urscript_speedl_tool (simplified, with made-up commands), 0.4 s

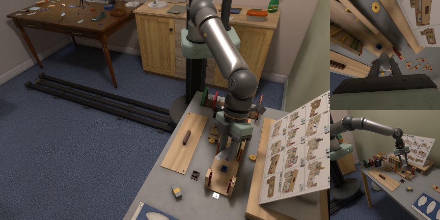R 159 563 397, -14 93 -33, 43 -24 -87, 30. Base. Camera 671, -4 68 73, 100 6 0

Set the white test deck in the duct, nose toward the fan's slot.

speedl(in_tool([0.014, -0.002, 0.028, 0.02, -0.01, -0.71]), a=5)
rq_move(192)
set_base([0.000, 0.000, 0.000])
